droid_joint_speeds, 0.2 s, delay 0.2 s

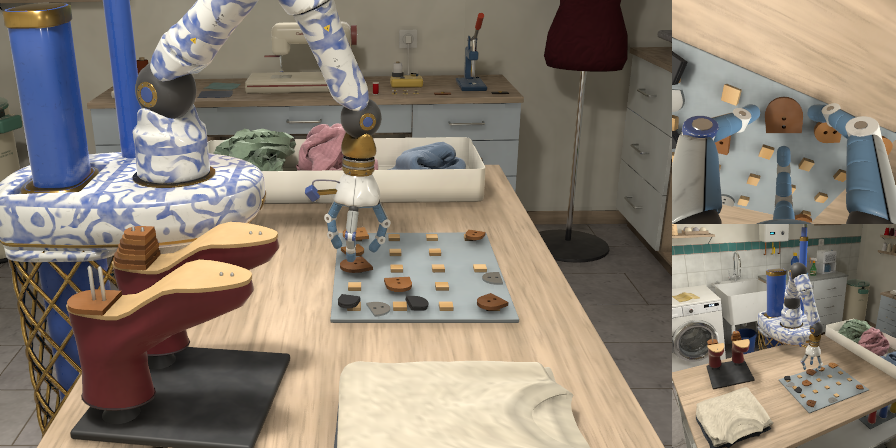R joints 28 38 21 124 -34 27 -62, 410 -71 58, -6 -2 -100, 13 99 -3, 62, tips 0 -39 146, 34 20 147, -34 19 146. Torso joints 592. Base. Camera 424 -1460 637, -3 93 -36, 100 3 -2

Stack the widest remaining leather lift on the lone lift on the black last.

[-0.13, 0.17, -0.15, -0.03, -0.11, -0.17, 0.11, 0.56, 0.000, 0.000, 0.000, 0.000, 0.000, 0.000, 0.000, 0.000, 0.000, 0.000, 0.000, 0.000, 0.00]
